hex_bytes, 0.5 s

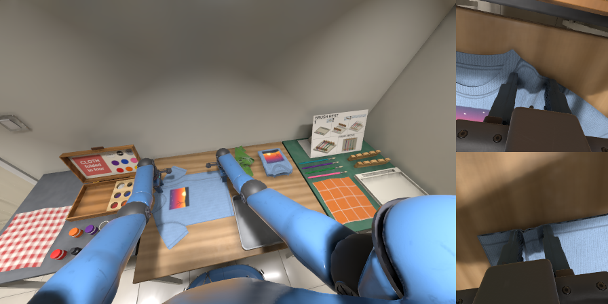R -27 830 539, 0 100 1, 19 1 -98, 30. L -413 831 469, 0 100 0, -19 0 98, 39. Base. Camera 845, 0 74 68, 100 0 0

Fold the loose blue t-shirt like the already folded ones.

8008008008008008008B07FB80A7F480080080097C800800800
